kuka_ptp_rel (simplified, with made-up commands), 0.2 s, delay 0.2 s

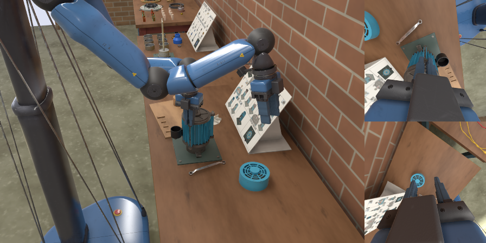R joints 8 36 83 -10 -107 36, 652 -334 366, 17 -19 -97, -74 -67 0, 46. L joints -37 17 83 0 -100 -85, 450 -61 192, 0 0 -100, -85 53 0, 10. Torso joints 829. Base. Camera 284 -1138 906, 11 83 -55, 99 -14 -2

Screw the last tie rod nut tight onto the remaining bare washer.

L: PTP_REL {A1 0.26, A2 -0.27, A3 0.38, A4 0.06, A5 -0.15, A6 -22.69}
L: GRIP(6.5)
